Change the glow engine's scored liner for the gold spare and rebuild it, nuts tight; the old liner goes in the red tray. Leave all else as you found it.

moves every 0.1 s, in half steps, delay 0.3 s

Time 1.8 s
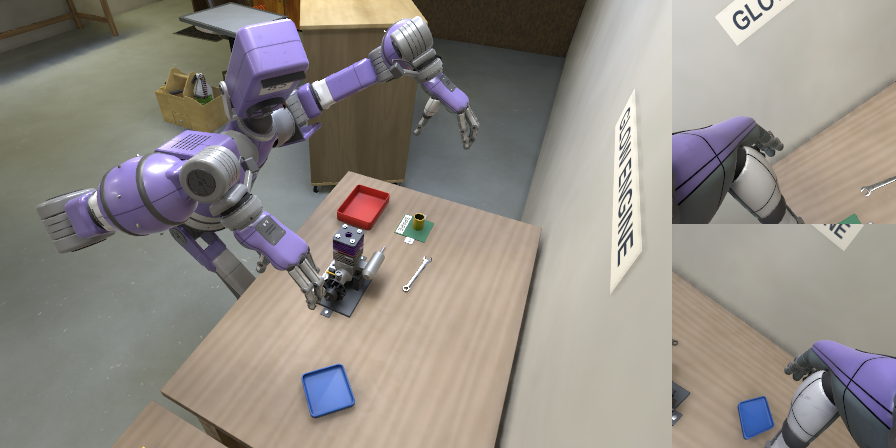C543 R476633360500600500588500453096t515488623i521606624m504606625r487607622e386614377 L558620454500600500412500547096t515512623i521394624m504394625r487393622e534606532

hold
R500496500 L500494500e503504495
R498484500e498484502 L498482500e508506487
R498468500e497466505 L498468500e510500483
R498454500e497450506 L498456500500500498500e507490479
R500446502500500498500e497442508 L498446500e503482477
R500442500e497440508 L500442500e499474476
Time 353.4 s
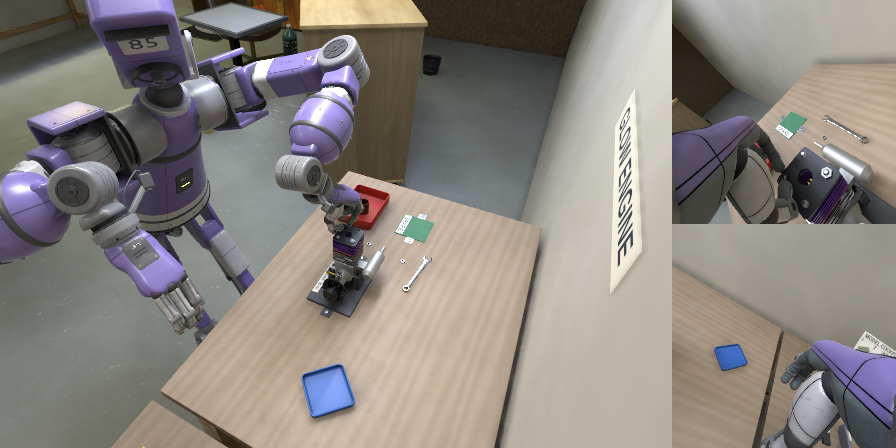C543 R432633348500600500578501438069t515505625i521589625m504589626r488589622e341605349 L501659420500600500426500433005t518467607i518438608m506457574r490459566e501584470

L502502502500504500500
L502502500500506502500t500502500i500506500
L502502502500516502500t500502499i500501499
L502502502500532500500t501497497i501503497m500500499r500500499
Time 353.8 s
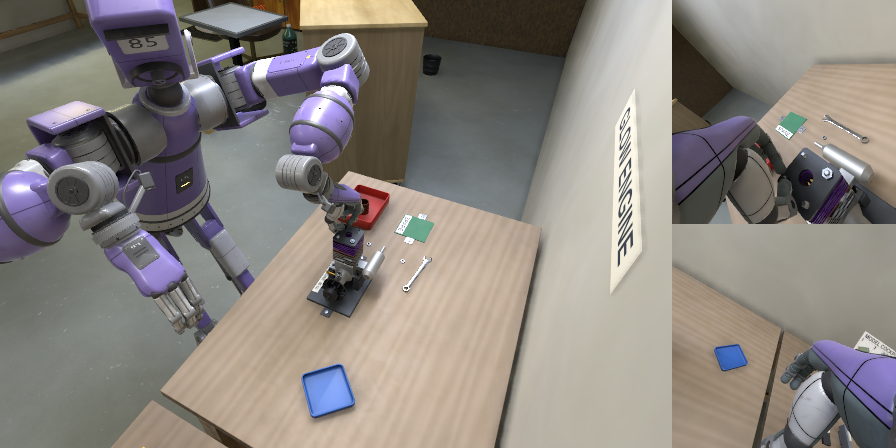C543 R432633348500600500578500438069t515505625i521589625m504589626r488589622e341604349 L501659420500600500425500434000t517465607i519443608m506457574r490459566e501583470

L502502500500562500500i501502498m500500497r500500497
L502500498500592500500e512486559
L502500500500606500500t500496498i500503499m500500497r500500497
L502500500500608500500t500495498i500505498m500500497r500500497e515492593
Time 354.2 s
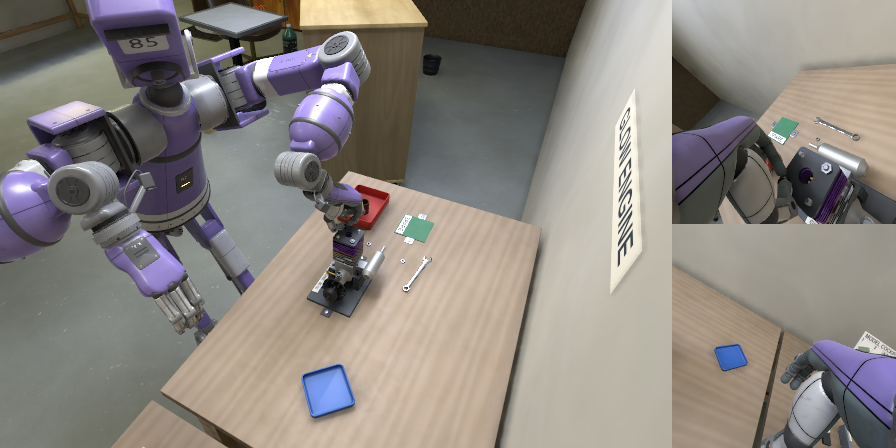C543 R432633348500600500578501438069t515505625i521589625m504589626r488589622e341604349 L502659420499600500411500455000t518466606i519445607m506457573r490459565e502583474

L502500500500606500500m500500497
L502502498500608500500t500494498i501506498m500500497r500499497
L502502498498608502500t500493497i501507497m500500497
L502502500498606502500
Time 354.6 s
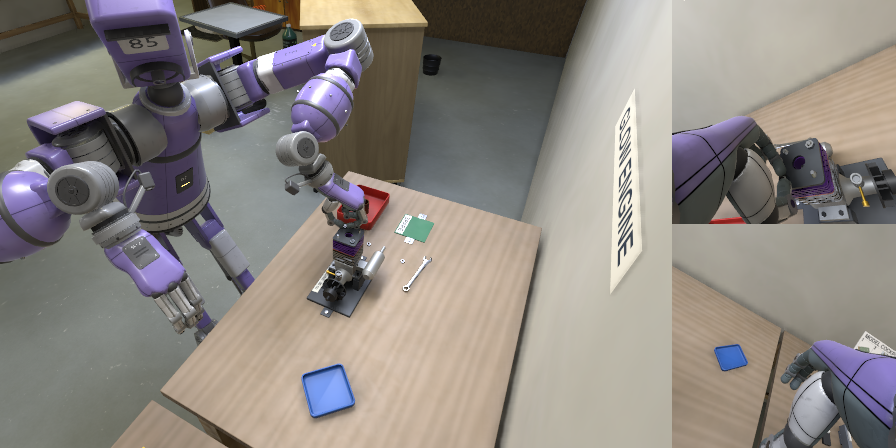C543 R432633348500600500578500438069t515505625i521589625m504589626r488589622e341604349 L502659420500600501405500531000t518465606i519444608m507457569r490459561e505581492

L502502500500596500500t501492496i502509495m500499498r500499498
L500502500500584500500
L500502498498568502500t501491496i502510495m500499498r500499498
L502502498498538502500
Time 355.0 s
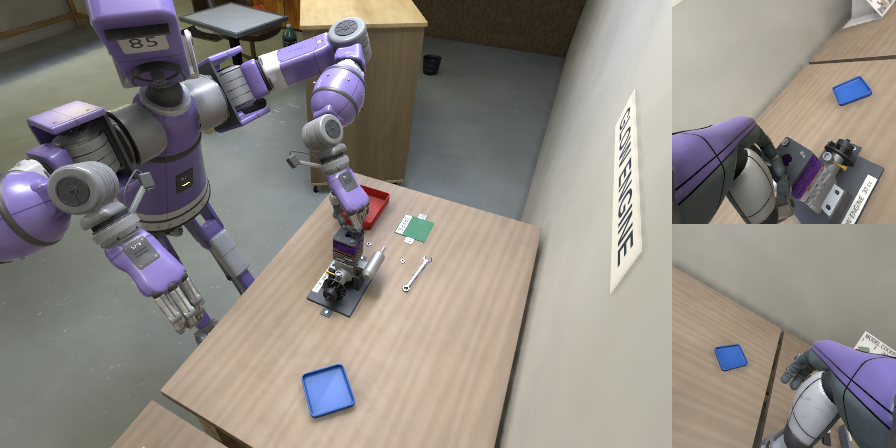C543 R432633348500600500578501438069t515505625i521589625m504589626r488589622e341604349 L502659420501600501452499588000t518465606i519444608m507456566r490458559e505587511

hold
L500502500500502500500
Li502510494m500500499r500500499
hold
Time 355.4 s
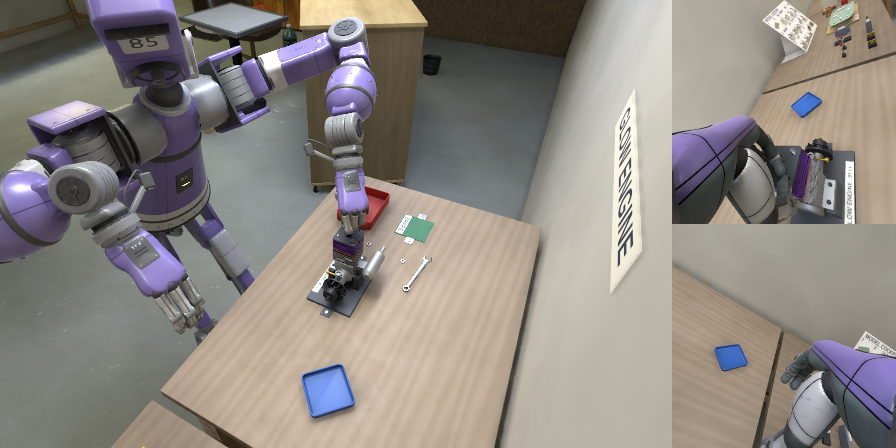C543 R432633348500600500578500438069t515505625i521589625m504589626r488589622e341604349 L502659419500600500482500598000t518465606i519445608m507455564r490457557e505588514

L500502500500506500500t501487493i501513491
L498504500502524500500m500500501r500500501e505520505
L498504500500542500500t503485492i499514491
L502504500500550500500i502515490m500500502r500501502
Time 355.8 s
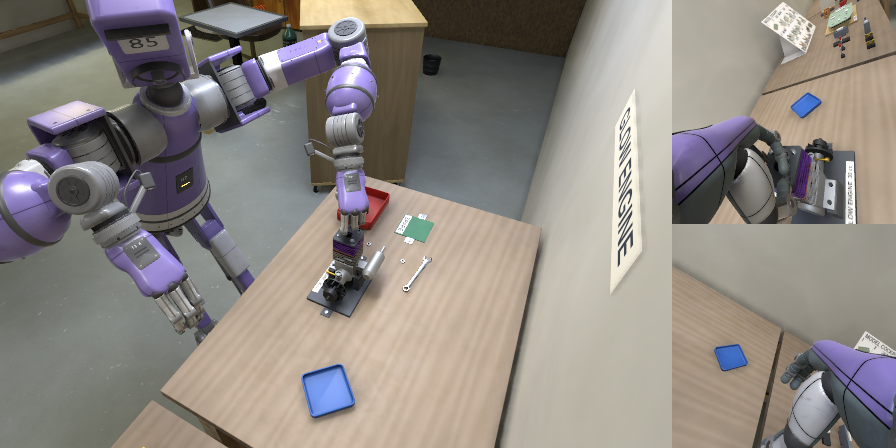C543 R432633348500600500578501438069t515505625i521589625m504589626r488589622e341604349 L502659419500600500484500599000t517465606i523445608m507455563r490457556e505588514

L502504500500550500500t504484491i503516489
L500504500500550500500
L500504500500552502500t503483490
L500504500502554502500t503482490i503517488
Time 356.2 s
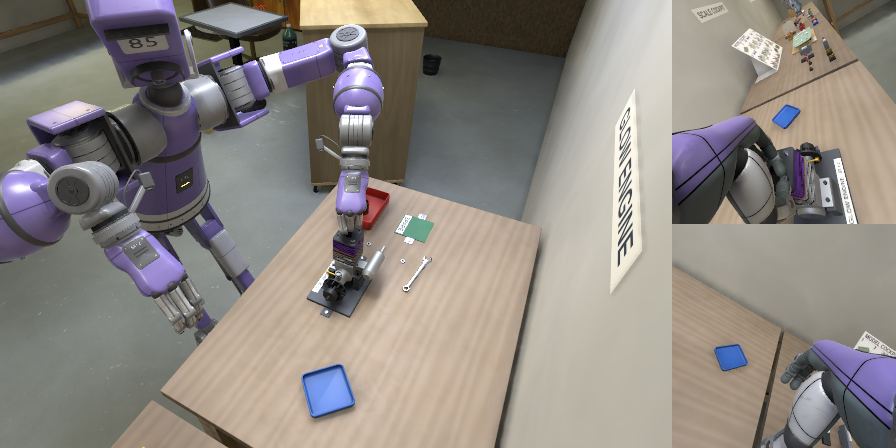C543 R432633348500600500578500438069t515505625i521589625m504589626r488589622e341604349 L502659419501600500517500598000t517465607i519445608m507455565r490458558e506593514

L500504500502552500500
L500504500500552500500t503481489i504518487m500500499r500499499
L500504500500548500500e506510469
L500504500500536500500t503480488i504519486
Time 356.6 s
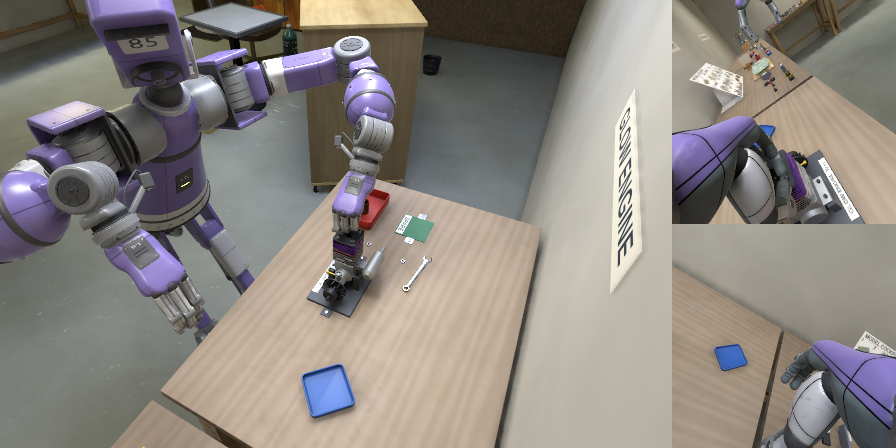C543 R432633348500600500578500438069t515505625i521589625m504589626r488589622e341604349 L502659419501600500552500585000t517465607i519445609m507455565r490458558e508599510

L500500500500500500500
Lt503479487i505520485m500500499r500500499
Lt503478486i505521484
hold
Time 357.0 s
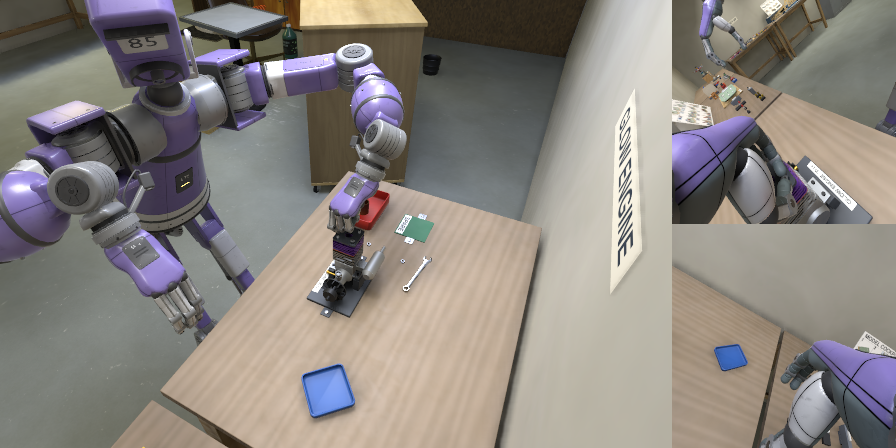C543 R432633348500600500578501438069t515505625i521589625m504589626r488589622e341604349 L501659419501600499568500573000t518465607i519445609m507455564r490457557e509600506

hold
Lm500500499
Lt501489494i502511493
Lt500501500i500501500m500500501
Li499499500m500500501
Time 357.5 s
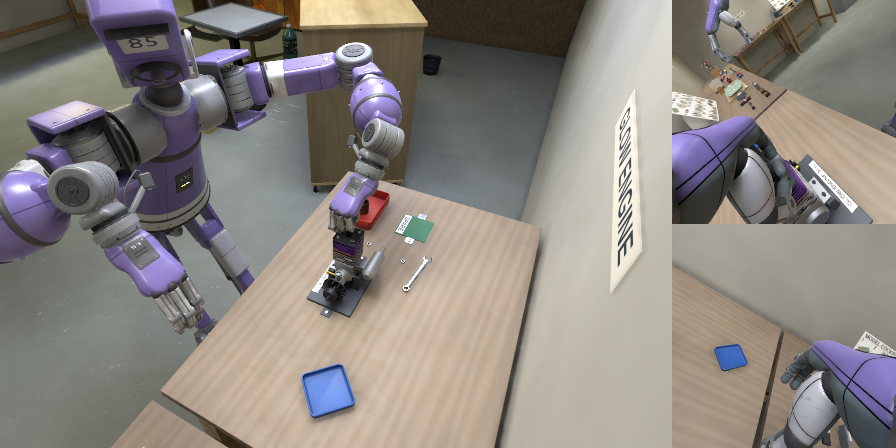C543 R432633348500600500578500438069t515505625i521589625m504589626r488589622e341604349 L501659419501600499566500575000t517465607i519445609m507455563r490457556e509600507

Lt500502500i497498500
Lt500503500i499497500
Lt500504500i499496500
Lt500506501i498492499m500501504r500501504
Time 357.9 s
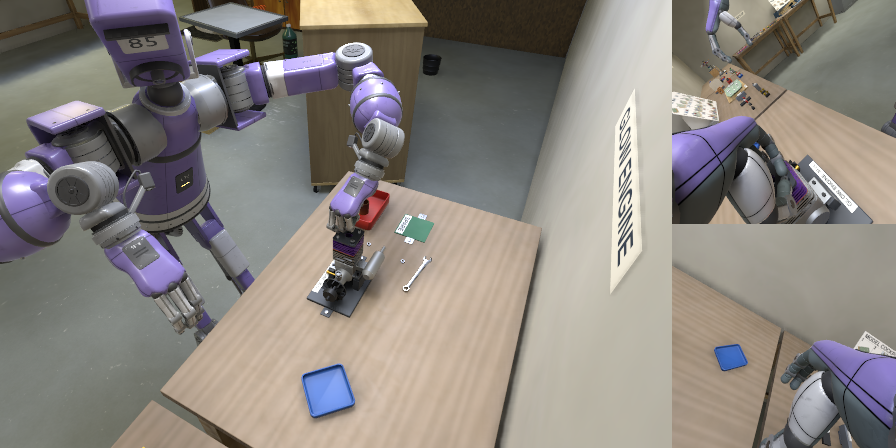C543 R432633348500600500578500438069t515505625i521589625m504589626r488589622e341604349 L501659419501600499566500575002t517466607i519444609m507455564r490457556e509600507

Lt500503500m500500506r500502506
Lt500501499m500500506r500502507
Li500499500m500500506r500501505
Lr500501503
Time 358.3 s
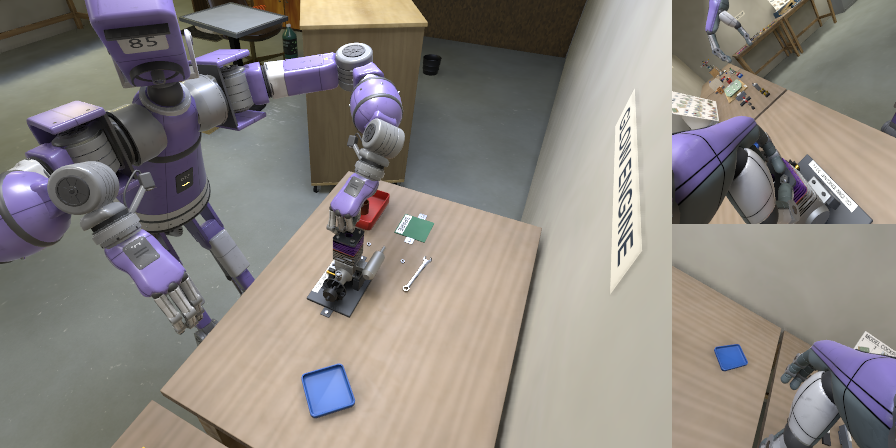C543 R432633348500600500578500438069t515505625i521589625m504589626r488589622e341604349 L502659419501600499566500575010t518472607i518436608m507456567r490458560e509600507

Lr500500502
L500492500m500500501
L500478500500500502500
L505472507500492502500
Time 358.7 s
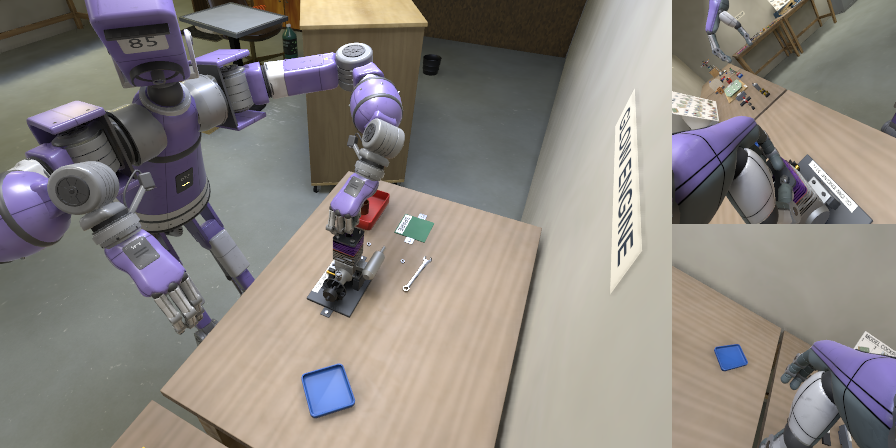C543 R432633348500600500578500438069t515505625i521589625m504589626r488589622e341604349 L502659419501600499566500575010t518471606i518435608m507456573r490460565e509600507

L510476517500482502500
L519484536500466500500
L530494555500448500500
L537504568500430500500e471496599
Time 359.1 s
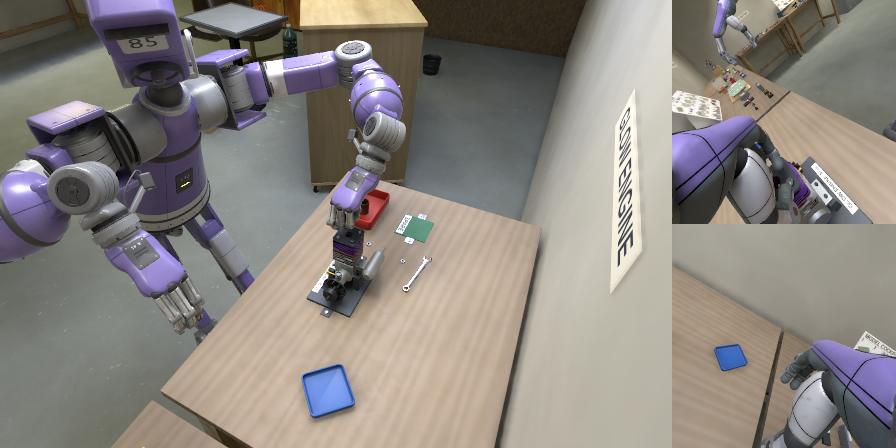C543 R432633348500600500578501438069t515505625i521589625m504589626r488589622e341604349 L502654420500600500562501579010t518471606i518435608m507456574r490460566e508598510

L538512574500418500500
L535528568502414500500
L530548557502414502500
L524566543500412500500
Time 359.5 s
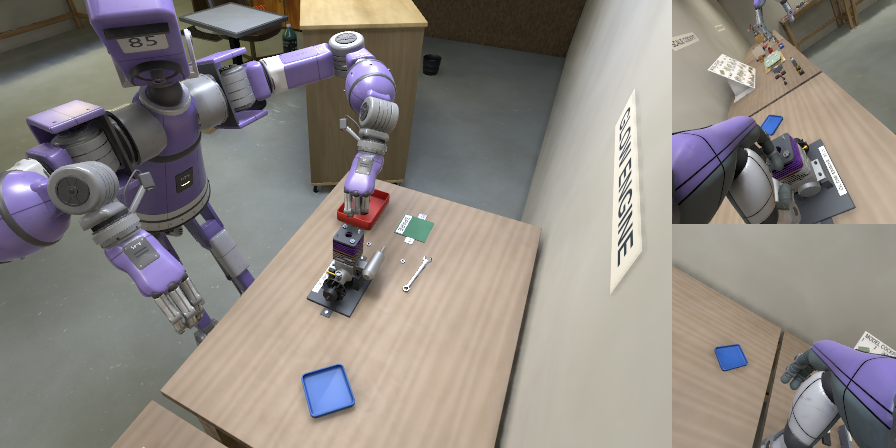C543 R432632348500600500578500438069t515505625i521589625m504589626r488589622e341604349 L510654434500600500518500598010t518471606i518435608m507456574r490460566e502598529

Re498500500 L516578532500414498500e489544524
L514584526500416500500e500552502
L515588524500414500500
L515580520500422498500
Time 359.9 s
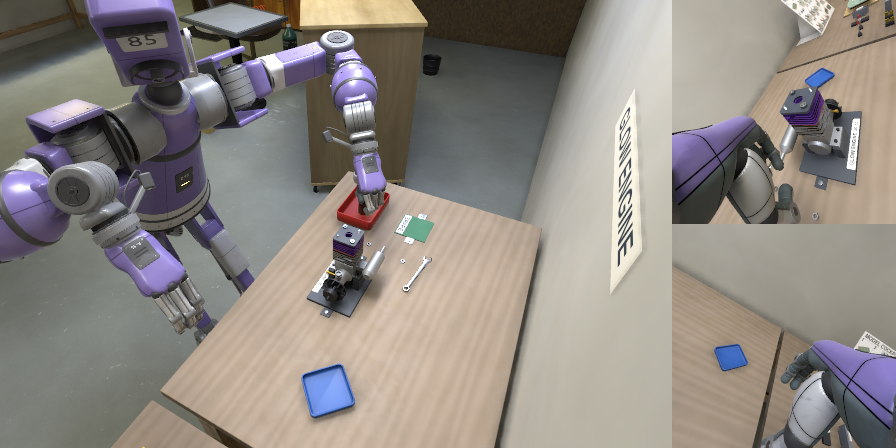C543 R432633348500600500578500438069t515505625i521589625m504589626r488589622e341604349 L514667443500600500458500591010t518471606i518435608m507456574r490460566e497605539

L512564515500440498500
L508544511500460498500
L503522506500480498500
hold
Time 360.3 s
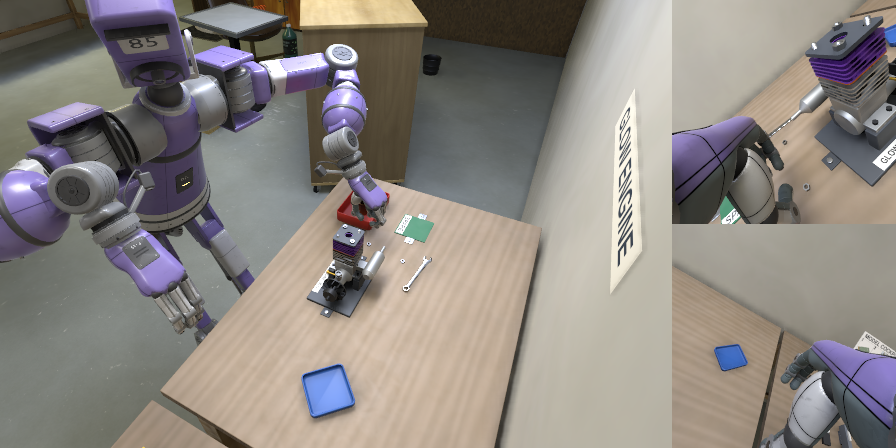C543 R432633348500600500578500438069t515505625i521589625m504589626r488589622e341604349 L517684448499600500417500556010t518471606i518435608m507456574r490460566e500612535

hold
L505514489502504500500
L507530479502510502500
L507540477502512502500
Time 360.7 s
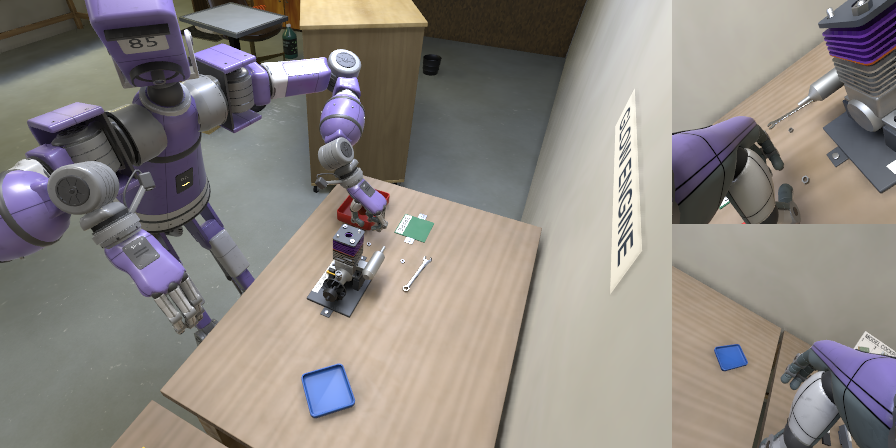C543 R432633348500600500578500438069t515505625i521589625m504589626r488589622e341604349 L518686449500600499412501548010t518471606i518435608m507456574r490460566e501614533

L506542481500510500500e511510474
L503534490
L501524496
L500520500500500500500
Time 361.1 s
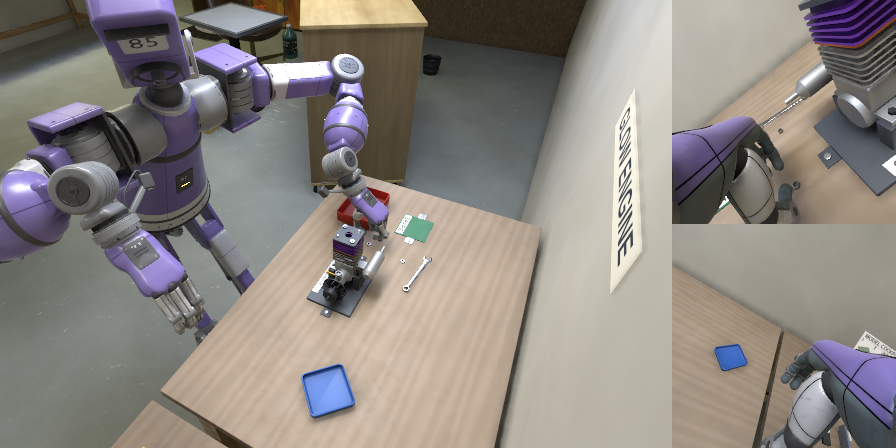C543 R432633348500600500578501438069t515505625i521589625m504589626r488589622e341604349 L519694445500600501416499554010t518471606i518435608m507456574r490460566e503616528

L500516500
L500510500
hold
hold
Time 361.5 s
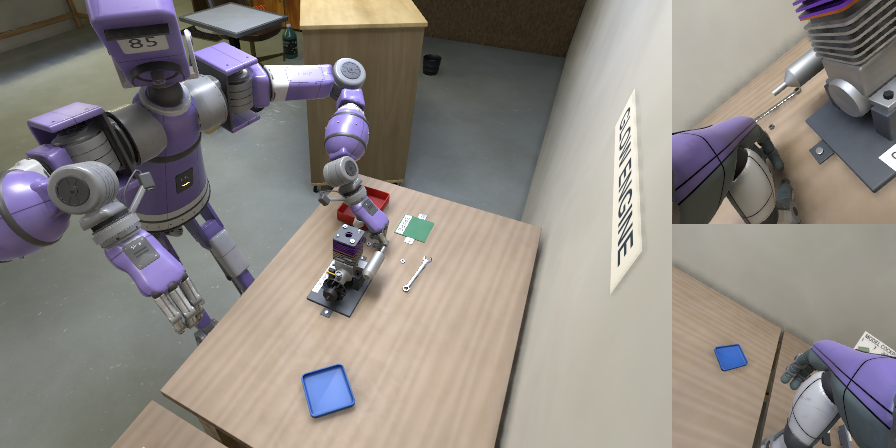C543 R432633348500600500578500438069t515505625i521589625m504589626r488589622e341604349 L519698444500600500416500555010t518471606i518435608m507456574r490460566e504618526

hold
Lt500495500i501505500
hold
Li501505500
Lt500498500i500505500
Li500505500
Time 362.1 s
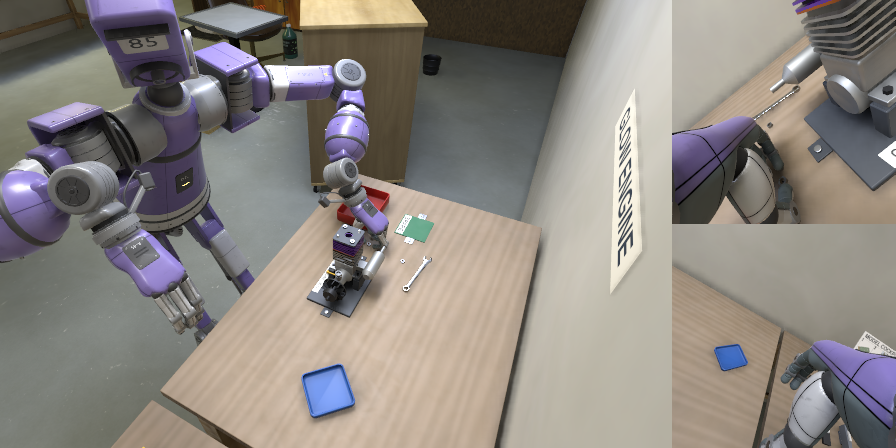C543 R432633348500600500578501438069t515505625i521589625m504589626r488589622e341604349 L519699444500600500416500555007t518469606i518438608m507456574r490460566e504618526

Lt500498500i500505500
Lt500497500i501505500
Lt500500499i500501499
Lt501498498i501503497m500500499r500500499
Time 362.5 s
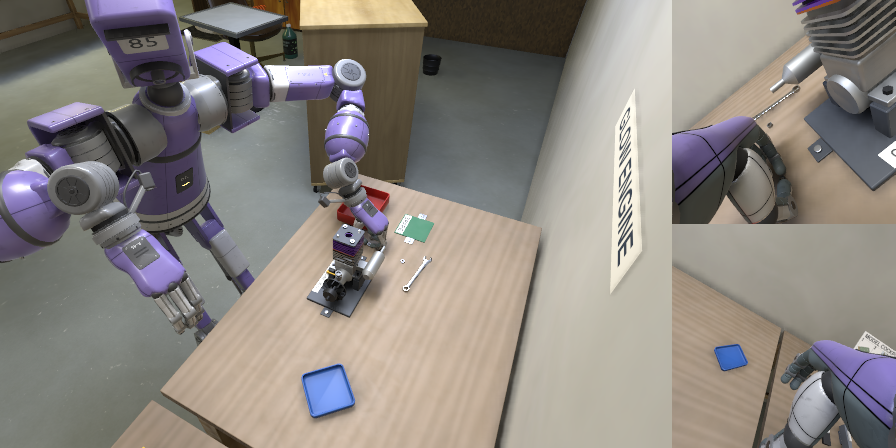C543 R432633348500600500578501438069t515505625i521589625m504589626r488589622e341604349 L519699444500600500416500555001t518466606i518444608m507456574r490460566e504618526

Li501504497m500500497r500500497
Lt501495498i501505498
Lt500495498m500500497r500500497
Lt500494498i501506497m500500497r500500497
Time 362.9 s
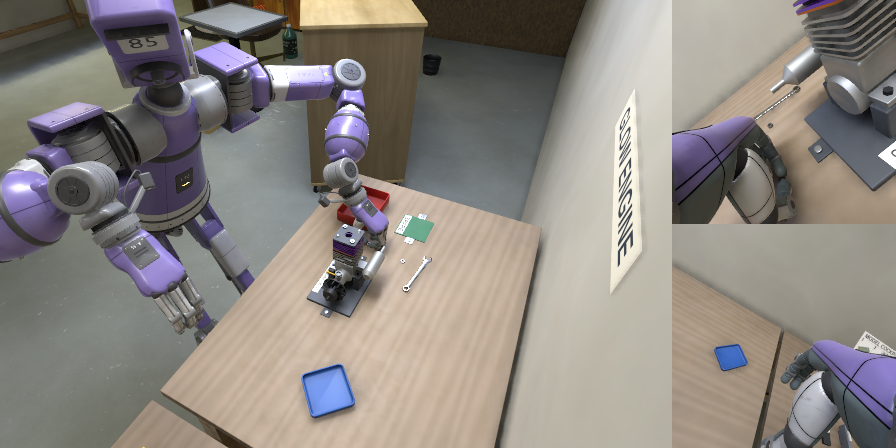C543 R432633348500600500578501438069t515505625i521589625m504589626r488589622e341604349 L519699444500600500416500555000t518466606i519445608m507456573r490460565e504618526

Lt500493497i501507496m500500497
Lm500500497r500499497
hold
L500500500m500500497r500499497
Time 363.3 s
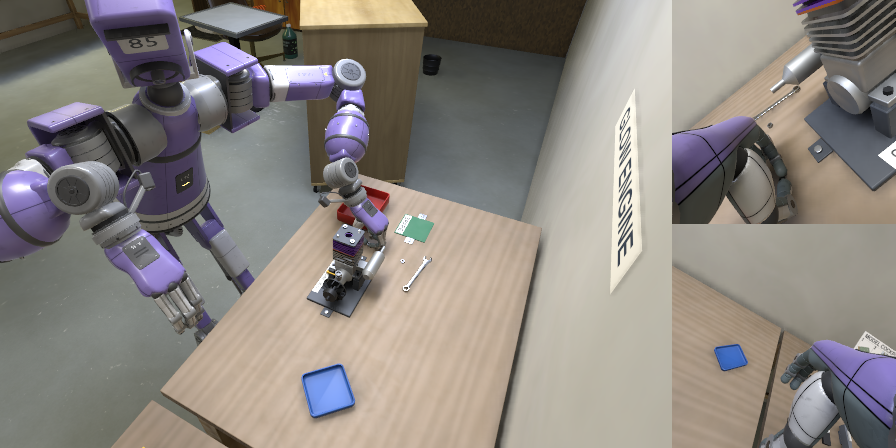C543 R432633348500600500578500438069t515505625i521589625m504589626r488589622e341604349 L519699444500600500416500555000t518466606i519445608m507456569r490459561e504618526

L500498500
L500494500t501493497m500500497r500499498
L500488500
L500480500
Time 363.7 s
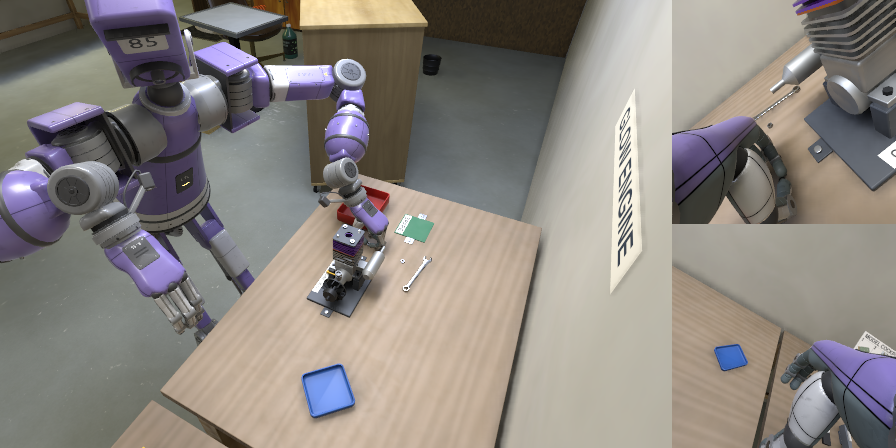C543 R432633348500600500578501438069t515505625i521589625m504589626r488589622e341604349 L519699444500600500416500555000t517466606i519445608m507456565r490458558e504618526

L500472498500498500500
L499464496500488500500m500499499r500499499
L499456494500474500500
L496442488500456500500e515480464
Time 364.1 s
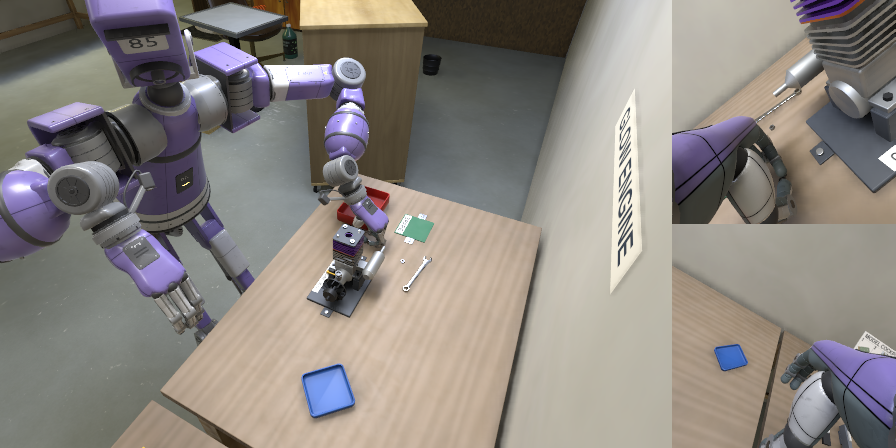C543 R432633348500600500578501438069t515505625i521589625m504589626r488589622e341604349 L519695444500600500416500555000t518466607i519445608m507456563r490457556e503616527

L494424483500438500500
L495404478502422500500
L493394477502414500500
L493394477502414500500e517456399
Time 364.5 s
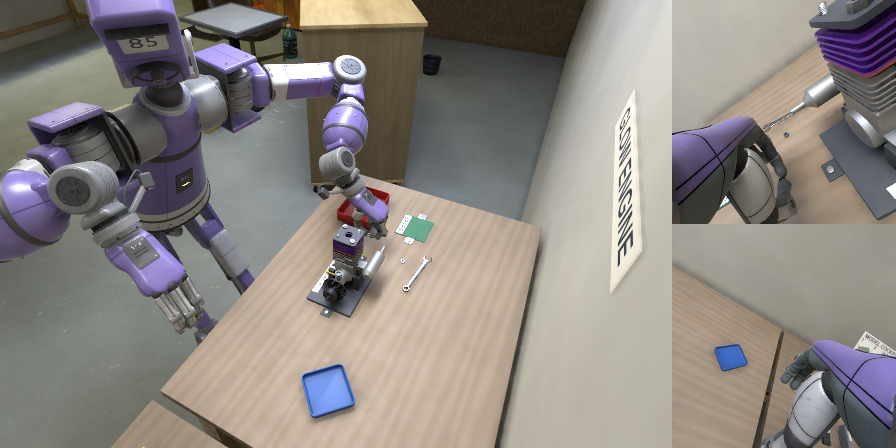C543 R432633348500600500578501438069t515505625i521589625m504589626r488589622e341604349 L518682442500600500404500527001t518466607i519445608m507455562r490456555e506613521

Re502504500 L491404475502418502500e509436402
L489420467502424502500e498422397
L486442457502426500500e490428396
L482458442502426498500e478430386
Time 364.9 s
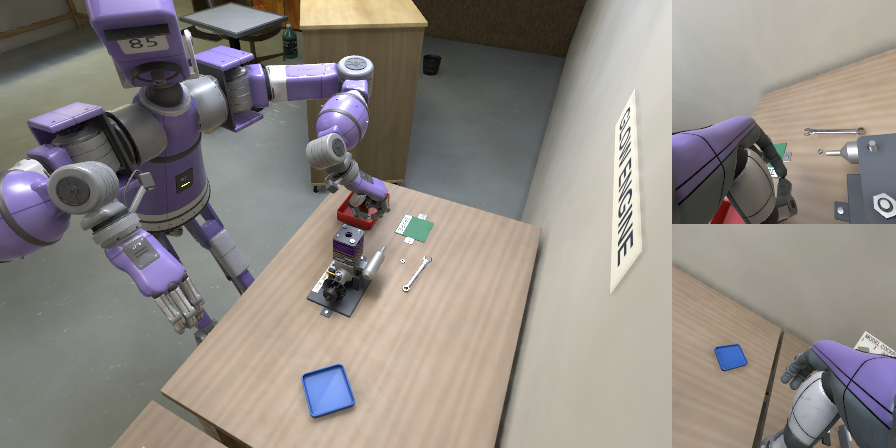C543 R432632348500600500578500438069t515505625i521589625m504589626r488589622e341604349 L517663438500600500403500474001t518466607i519445608m507455562r490456555e510603502

L477480433502430500500e468444381
Re498494500 L476488431500438500500e461454390
L480498438500448500500e459468407
L486508455500464500500e467482432
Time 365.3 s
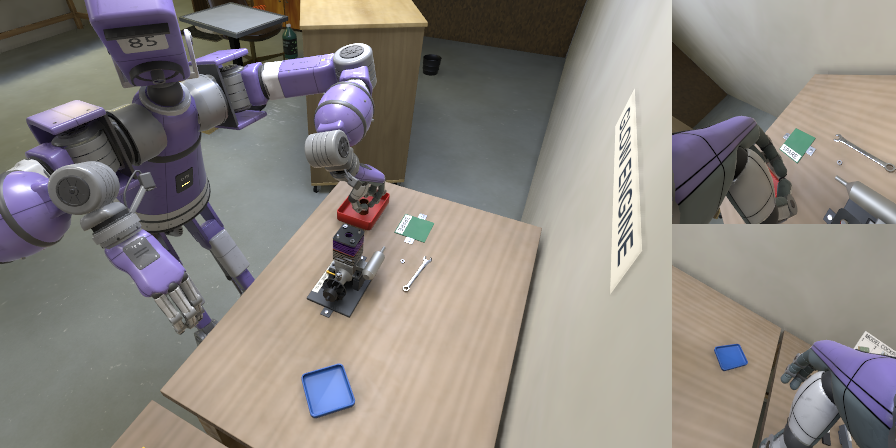C543 R432633348499600500578501438069t515505625i521589625m504589626r488589622e341604349 L514652428500600500430500429001t518466607i519445608m507455562r490456555e505590479

L493514475498480500500e480494460
L497518490498490500500e491500481
L500520498e494498489
L502516500
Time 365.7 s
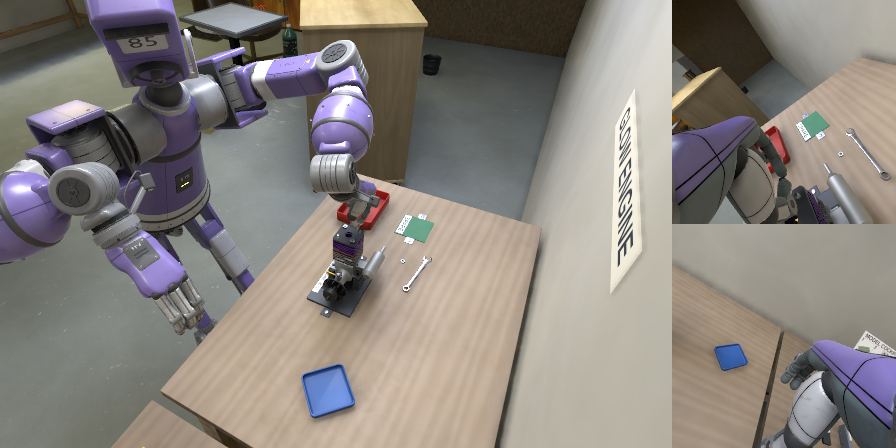C543 R432633348499600500578501438069t515505625i521589625m504589626r488589622e341605349 L510653416500600500458500409001t518466607i519445608m507455562r490456555e499585463

hold
hold
hold
hold
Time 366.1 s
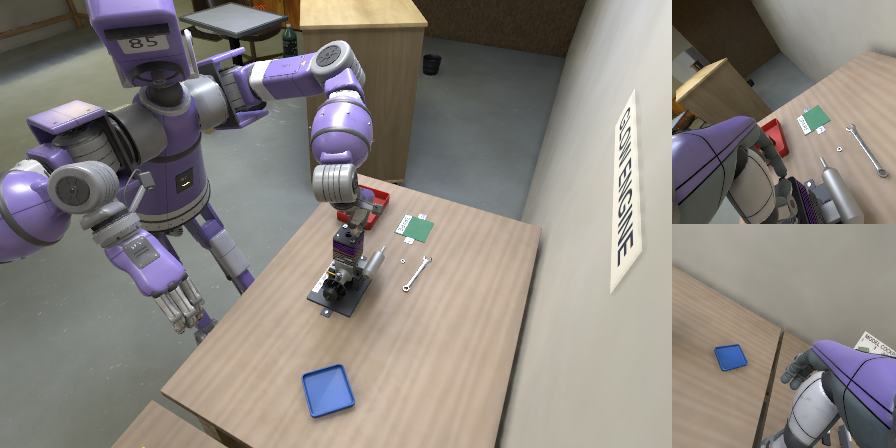C543 R432633348500600500578501438069t515505625i521589625m504589626r488589622e341604349 L510656416500600500460500408001t518466607i519445608m507455562r490456555e498585462

L500502500
hold
L498504500
L498506500
L500506500
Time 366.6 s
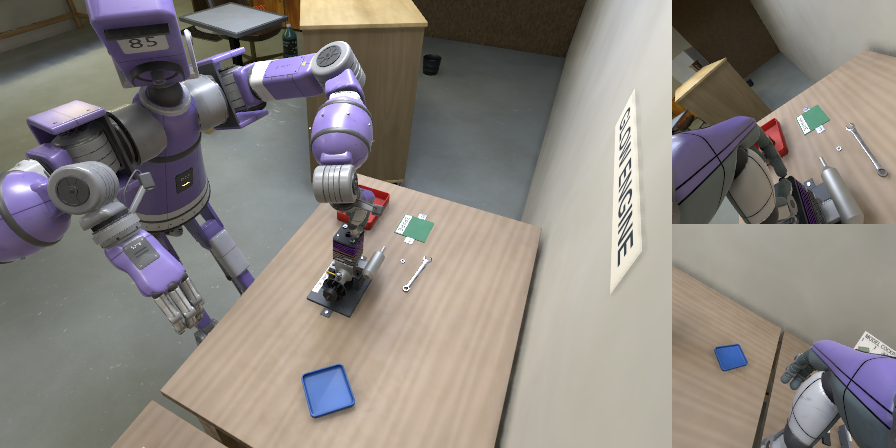C543 R432633348500600500578501438069t515505625i521589625m504589626r488589622e341604349 L510656416500600500460500408001t518466607i519445608m507455562r490456555e498585462

L500504500
L500504500
L500504500
L500504500
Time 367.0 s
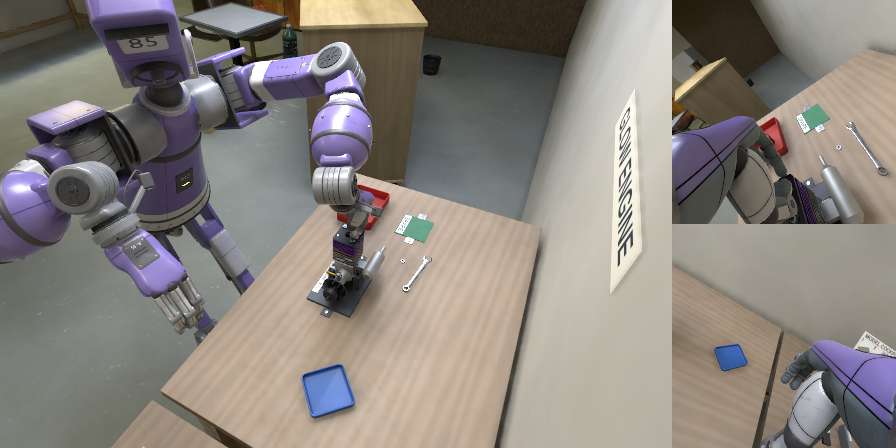C543 R432633348500600500578501438069t515505625i521589625m504589626r488589622e341604349 L510657416500600500460500408001t518466607i519445608m507455562r490456555e498586462

L500500500
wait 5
L502500500502524498500t501492496i502508496
L504502499502546498500t501490495i502510495
L502502502500556500500
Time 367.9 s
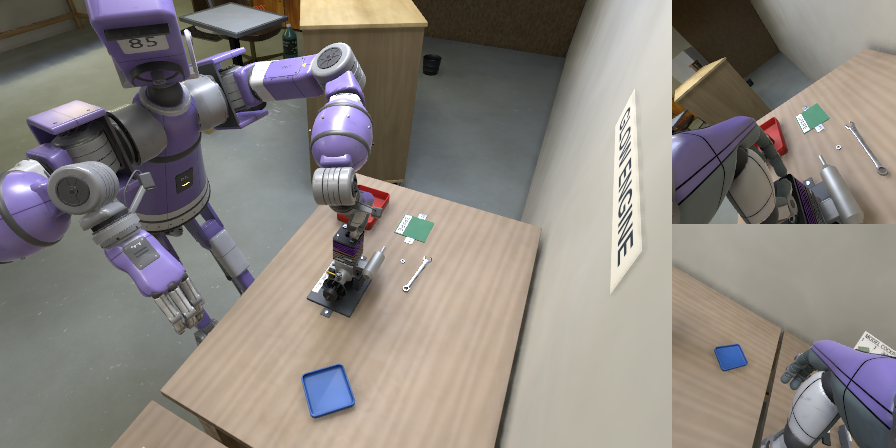C543 R432633348500600500578501438069t515505625i521589625m504589626r488589622e341604349 L510658416500600500460500408000t518466607i519445608m507455562r490456555e498586462

L502502500500556500500i501510494
L502502500500558500500e506482529
L500502498500558500500
L502502498500556500500
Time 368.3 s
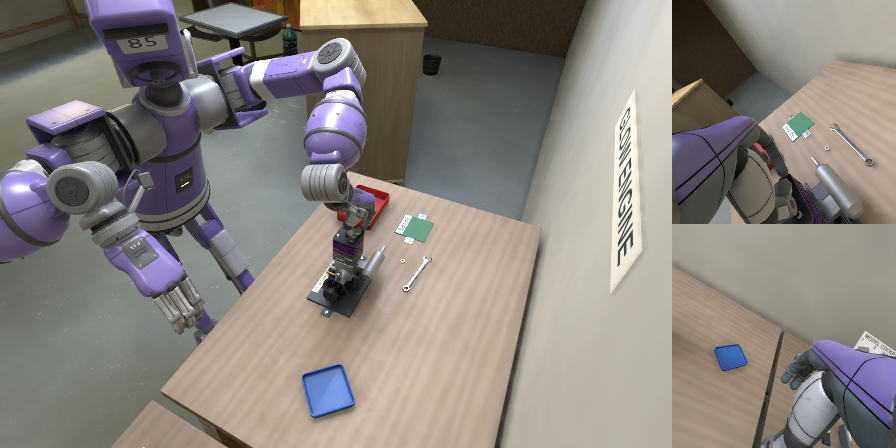C543 R432633348500600500578500438069t515505625i521589625m504589626r488589622e341604349 L510657416500600500433500425000t518466607i520446609m507455562r490456555e499583466

L502502498500558500500t501489494
L504502497500558500500e510492541
L504502497500558500500
L502502500500556500500
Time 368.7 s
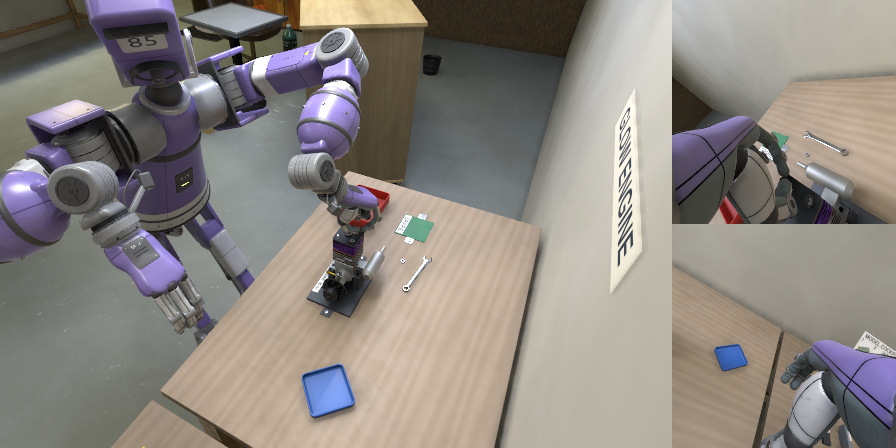C543 R432633348500600500578500438069t515505625i521589625m504589626r488589622e341604349 L510658416501600500409501459000t518466607i522446609m507455562r490456555e501581474

L502502500500558500500t502489495e509496551
L502502500500572502500
L502502498500584502500
L502502498500590500500e519536594
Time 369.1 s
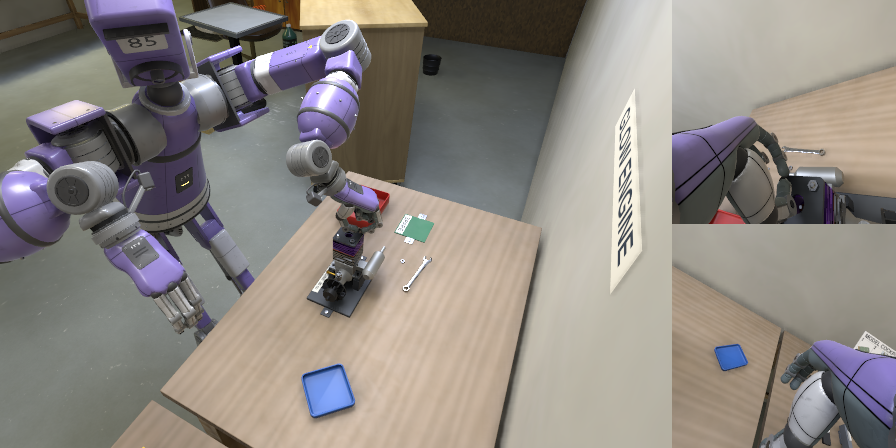C543 R432633348500600500578500438069t515505625i521589625m504589626r488589622e341604349 L510658415501600500400501500000t517466606i522446609m507455562r490456555e503579483

L500502500500590500500
L500502500500588500500
L500502500500586502500t503489494
L500502500500582502500e500524546
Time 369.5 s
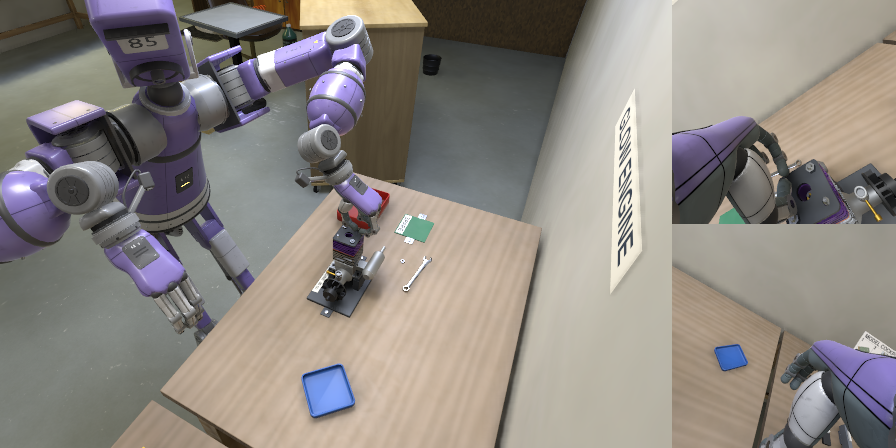C543 R432633348500600500578500438069t515505625i521589625m504589626r488589622e341604349 L510658415501600500418500557000t518465607i522446609m507455562r490456555e506585501

L500502500498576502500
L500500500498558500500
L502496500498532500500
hold
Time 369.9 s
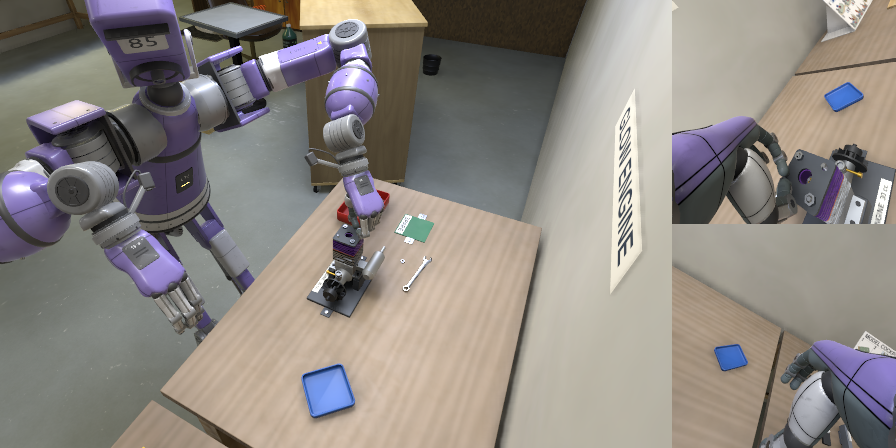C543 R432633348500600500578501438069t515505625i521589625m504589626r488589622e341605349 L510658415500600500467500594000t518465607i522446609m507455562r490456555e506589510

L502496500
hold
hold
L504498501500498500500t501494497i499506496
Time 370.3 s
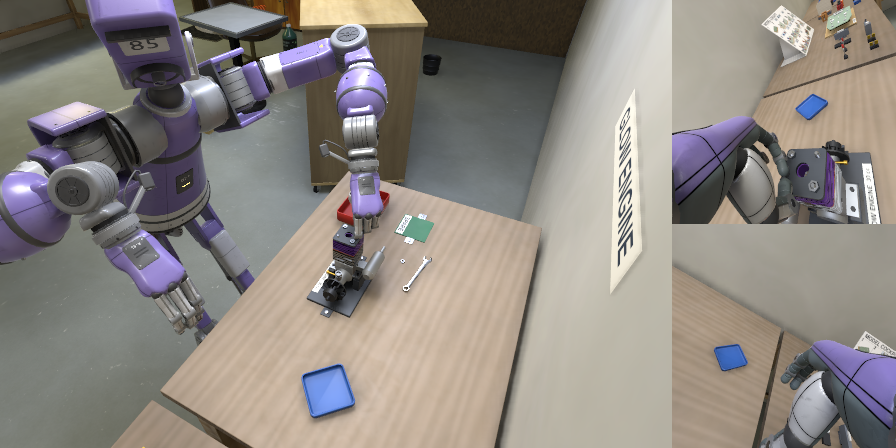C543 R432633348500600500578500438069t515505625i521589625m504589626r488589622e341605349 L510657415500600499487501599000t519465607i522446609m507455562r490456555e506591511

L506500503500496500500t500499500i500501500
L505500505500488500500t499501500i500499500
L503500506500476500500t499502500i501498500
L499502504502452502500t500503500i501498500e502502498
L496500503502432502500t500504500i500497500e509524489
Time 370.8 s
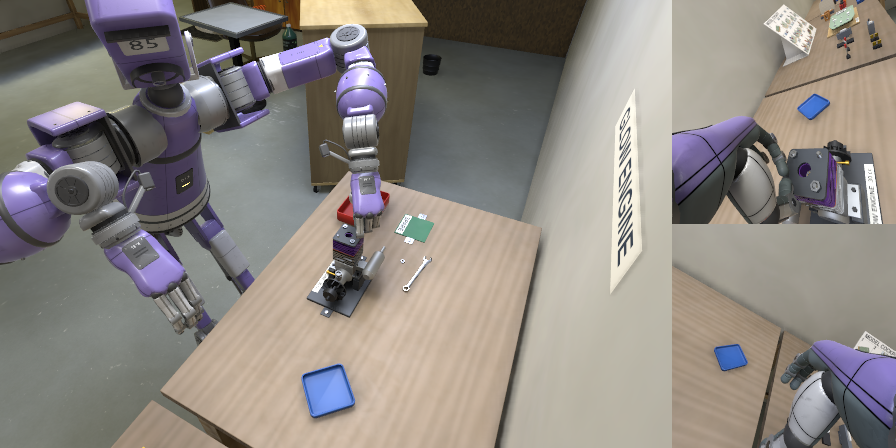C543 R432633348500600500578500438069t515505625i521589625m504589626r488589622e341605349 L510657415500600499483501598000t519465607i522445609m507455562r490456555e506590512

L498498502500416500500i500496499m500500501e513532474
L500500502500402498500t500501500i500495499m500501502r500501502
L498502500500392498500t499499500i498497499m500501506r500501505
L496502499500386500500t499498500i497499500m500502507r500501505e504486397
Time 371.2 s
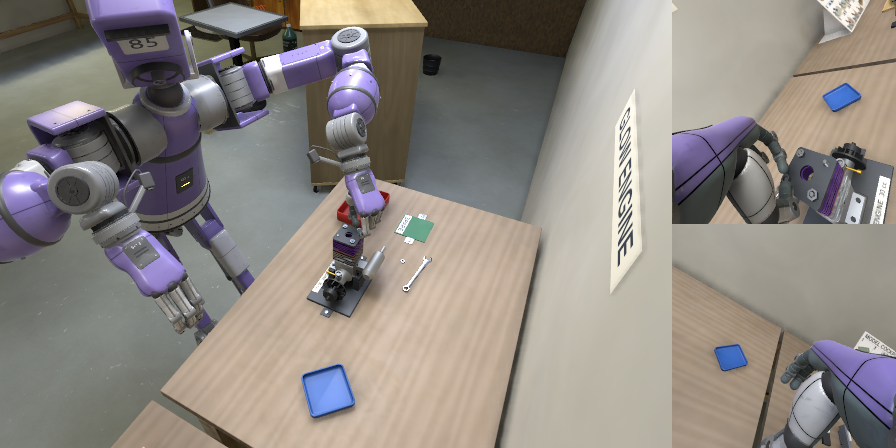C543 R432633348500600500578500438069t515505625i521589625m504589626r488589622e341604349 L510657416500600500442500581006t519469607i522441609m507455562r490456555e507594510

L496502499500386500500i498500500m500501507r500501505e495478388
L496502501502386500500i498501500m499500505r500501505
L496502501502386500500m499499504r500501504e479486392
L496508501502388502500r500501503e470476397
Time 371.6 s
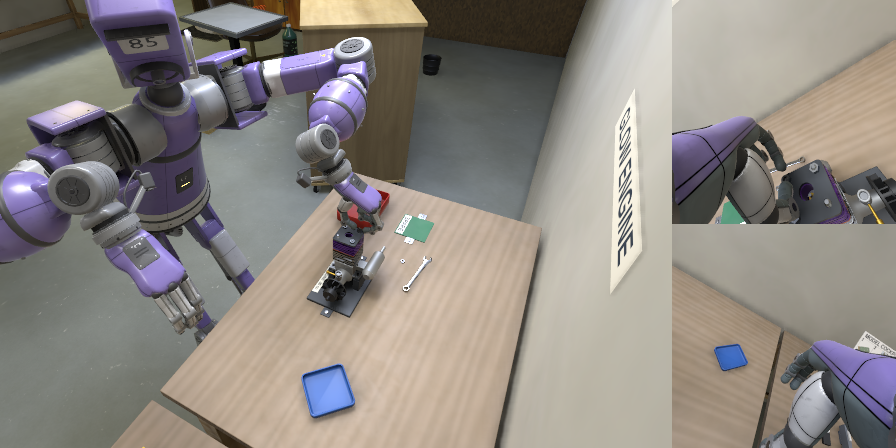C543 R432633348499600500578501438069t515505625i521589625m504589626r488589622e341605349 L510657416500600499401500515005t518468607i520438608m507457570r490458561e508592491

Re498496498 L498504498502400500500e464466414
L498502498502440500500
L500502500502480500500
L500500502
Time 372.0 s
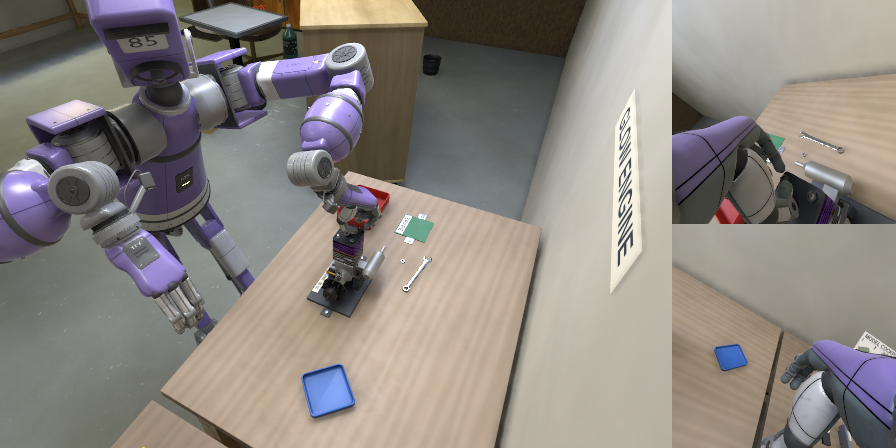C543 R432633348500600500578500438069t515505625i521589625m504589626r488589622e341604349 L509658416500600499420500440005t518467607i518439608m506456574r490459565e503588471

hold
Lt500497500i500505500
L502500500500502500500t500495500
L502500502i501506499
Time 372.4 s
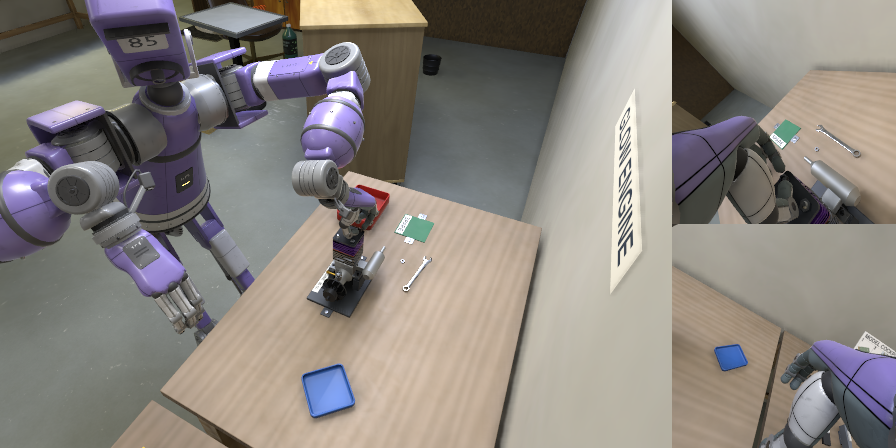C543 R432633348500600500578500438069t515505625i521589625m504589626r488589622e341604349 L509658416501600500426501433005t518467607i518439608m506456574r490459566e502587468

L502500502500504500500t500502499i501506499
L502502502500508500500t500501499i500502499
L500502500500518502500t500496497i500504497m500500499r500500499
L500500500500536502500t501491496i501506496m500500497r500500497e503486520
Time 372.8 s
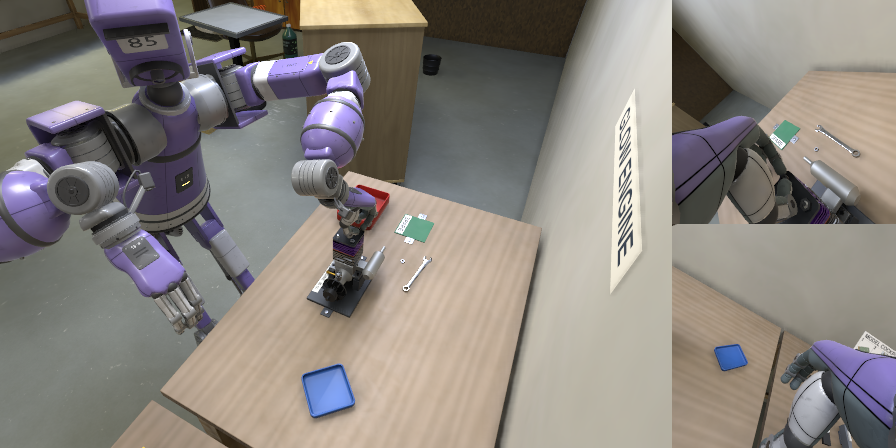C543 R432633348500600500578500438069t515505625i521589625m504589626r488589622e341604349 L509658416501600500424501435001t518466607i519445609m506456574r490459566e502587469

L502500500498570500500t501491495i502508495
L502500500498598500500t501490495i502509495m500500497r500500497
L504500499500612500500m500500497r500500497e516488589
L504500499500614500500t501491496m500500497
